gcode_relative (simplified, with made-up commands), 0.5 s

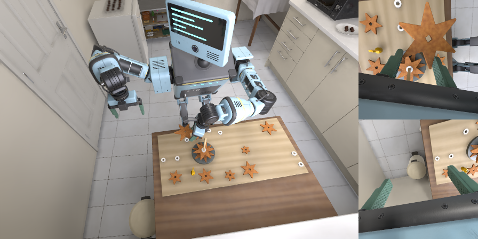R 392 -407 1152, 0 0 -100, 0 100 0, 110. L 451 -120 980, -12 -32 -94, -94 35 1, 59. Base. Camera 899 -219 1769, -57 4 -82, 14 99 -5

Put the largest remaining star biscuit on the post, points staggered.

T2 G91 G1 X50.9 Y60.2 Z21.4 A-0.1 B0.2 C-19.0 S52.5
